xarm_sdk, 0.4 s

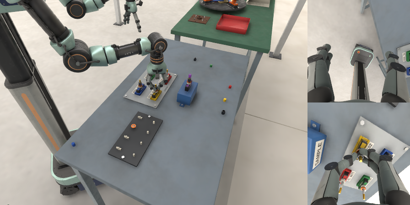R 490 -232 887, 0 0 -100, -97 26 0, 4, tips 0 -11 145, 12 10 146, -12 11 147. L 509 258 994, 0 0 -100, 31 -95 0, 126, tips 0 75 145, 12 -74 147, -12 -74 147. Base. Camera 231 -929 1512, 23 67 -70, 94 -33 0
right.set_servo_cartesian([490.1, -231.7, 887.1, 179.9, -0.2, -105.2])
right.set_gripper_position(30)
right.move_thumb(0.0, -11.0, 144.8)
right.move_index(11.5, 9.8, 145.8)
right.move_middle(-11.5, 11.3, 146.5)
left.set_servo_cartesian([509.1, 258.5, 993.9, 179.9, -0.2, 18.3])
left.set_gripper_position(850)
left.move_thumb(0.0, 75.1, 145.5)
left.move_index(11.5, -74.1, 146.5)
left.move_middle(-11.5, -74.1, 146.5)
base.move(0.0, 0.0, 0.0)

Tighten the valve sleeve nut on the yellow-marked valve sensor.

right.set_servo_cartesian([489.3, -233.3, 886.3, 179.9, -0.3, -156.1])
right.set_gripper_position(0)
right.move_thumb(0.0, -2.8, 141.9)
right.move_index(11.5, 5.0, 144.7)
right.move_middle(-11.5, 3.2, 143.5)
left.set_servo_cartesian([509.0, 258.7, 994.0, 180.0, -0.1, 18.3])
base.move(0.1, 0.0, 0.0)
